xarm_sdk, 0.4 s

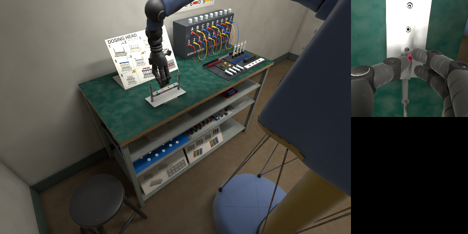R 681 251 917, -5 -4 -100, -100 0 5, 3, tips 0 -11 175, 15 12 176, -15 19 178. Base. Camera -53 722 1474, 58 -45 -68, -62 -79 -1
arm.set_servo_cartesian([680.7, 250.9, 916.8, 177.0, -2.3, -89.6])
arm.set_gripper_position(19)
arm.move_thumb(0.0, -10.6, 175.0)
arm.move_index(15.2, 12.0, 176.3)
arm.move_middle(-15.2, 18.8, 178.1)
base.move(0.0, 0.0, 0.0)

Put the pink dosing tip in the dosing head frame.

arm.set_servo_cartesian([683.0, 251.9, 911.6, 178.1, -2.4, -89.6])
arm.set_gripper_position(3)
arm.move_thumb(0.0, -9.1, 174.4)
arm.move_index(14.2, 9.3, 175.3)
arm.move_middle(-15.2, 19.1, 178.4)
